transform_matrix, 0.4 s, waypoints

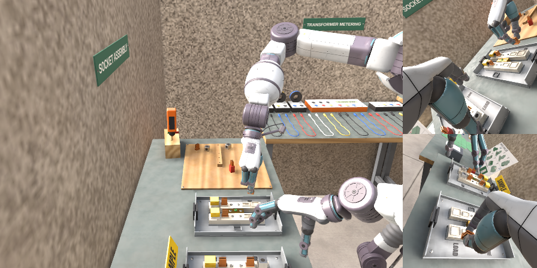R 620 63 939, 0 -2 -100, 28 96 -2, 0, tips 21 45 153, 24 71 155, 9 55 80. L 556 345 970, 31 -4 -95, -84 45 -30, 119, tips 22 14 152, 30 -130 154, 6 -130 154. Base. Camera 698 1068 1592, 9 -91 -41, -100 -9 -1
right matrix: -0.959 0.284 0.000 0.620 0.284 0.959 -0.020 0.063 -0.006 -0.020 -1.000 0.939; gripper: 0.000; thumb: 0.021 0.045 0.153; index: 0.024 0.071 0.155; middle: 0.009 0.055 0.080
left matrix: -0.437 -0.843 0.313 0.556 -0.893 0.449 -0.036 0.345 -0.111 -0.295 -0.949 0.970; gripper: 0.119; thumb: 0.022 0.014 0.152; index: 0.030 -0.130 0.154; middle: 0.006 -0.130 0.154
base: 0.000 0.000 0.000

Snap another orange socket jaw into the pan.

right matrix: -1.000 -0.021 0.004 0.628 -0.021 1.000 -0.016 0.139 -0.004 -0.017 -1.000 0.939; thumb: 0.022 0.051 0.151; index: 0.025 0.065 0.153
left matrix: -0.437 -0.843 0.315 0.557 -0.893 0.449 -0.036 0.345 -0.111 -0.297 -0.949 0.971
base: 0.001 -0.001 0.000
